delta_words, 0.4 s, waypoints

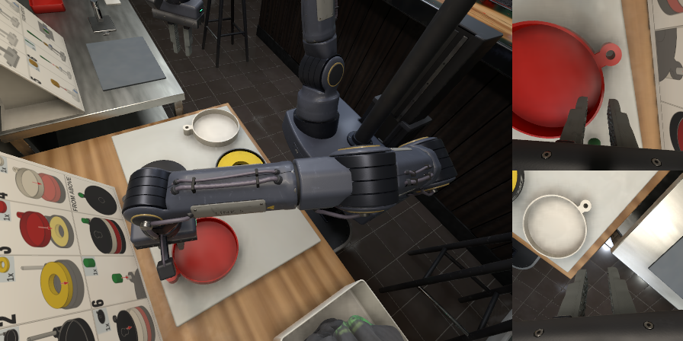R -147 376 644, 0 100 0, -97 0 24, 22. L -109 560 174, 0 100 0, -98 0 -21, 22. Base. Camera 631, 11 81 57, 99 -13 0

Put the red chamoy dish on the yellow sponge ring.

R right 0 L left 4 down 20 near 8 ccw 1 B500500500
